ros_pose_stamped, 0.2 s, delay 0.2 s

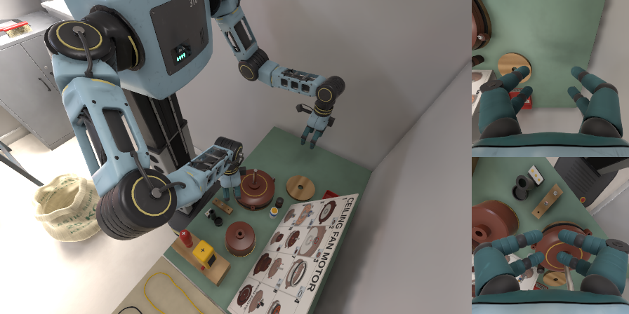R 283 -126 901, 0 0 -100, -56 83 0, 18, tips 19 -17 109, 19 17 109, -19 17 109, -19 -17 109. L 485 188 952, 0 0 -100, 18 98 0, 60, tips 18 38 131, 19 -39 131, -19 -38 131, -19 38 131. Base. Camera 475 -452 1583, -28 54 -79, 90 43 -2
right_pose: {position: {x: 0.2833, y: -0.1260, z: 0.9008}, orientation: {x: -0.293, y: 0.956, z: 0.002, w: 0.000}}
right_gripper: {position: 0.0185}
right_thumb: {thumb_x: 0.0186, thumb_y: -0.0172, thumb_z: 0.1094}
right_index: {index_x: 0.0186, index_y: 0.0175, index_z: 0.1089}
right_middle: {middle_x: -0.0186, middle_y: 0.0168, middle_z: 0.1094}
right_ring: {ring_x: -0.0186, ring_y: -0.0167, ring_z: 0.1094}
left_pose: {position: {x: 0.4845, y: 0.1882, z: 0.9523}, orientation: {x: 0.090, y: 0.996, z: 0.002, w: 0.001}}
left_gripper: {position: 0.0604}
left_thumb: {thumb_x: 0.0185, thumb_y: 0.0381, thumb_z: 0.1314}
left_index: {index_x: 0.0186, index_y: -0.0385, index_z: 0.1311}
left_middle: {middle_x: -0.0186, middle_y: -0.0380, middle_z: 0.1310}
left_ring: {ring_x: -0.0186, ring_y: 0.0376, ring_z: 0.1311}
base: {forward: 0.0000, left: 0.0000, turn_left: 0.000}

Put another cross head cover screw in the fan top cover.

right_pose: {position: {x: 0.2675, y: -0.1414, z: 0.8227}, orientation: {x: -0.433, y: 0.901, z: 0.003, w: 0.001}}
right_gripper: {position: 0.0189}
right_thumb: {thumb_x: 0.0186, thumb_y: -0.0170, thumb_z: 0.1094}
right_index: {index_x: 0.0186, index_y: 0.0178, index_z: 0.1088}
right_middle: {middle_x: -0.0186, middle_y: 0.0167, middle_z: 0.1095}
right_ring: {ring_x: -0.0186, ring_y: -0.0167, ring_z: 0.1095}
left_pose: {position: {x: 0.4847, y: 0.1886, z: 0.9521}, orientation: {x: 0.090, y: 0.996, z: 0.002, w: 0.001}}
left_gripper: {position: 0.0600}
left_thumb: {thumb_x: 0.0185, thumb_y: 0.0379, thumb_z: 0.1314}
left_index: {index_x: 0.0186, index_y: -0.0382, index_z: 0.1311}
left_middle: {middle_x: -0.0186, middle_y: -0.0372, middle_z: 0.1310}
left_ring: {ring_x: -0.0186, ring_y: 0.0371, ring_z: 0.1306}
base: {forward: 0.0000, left: 0.0001, turn_left: 0.000}
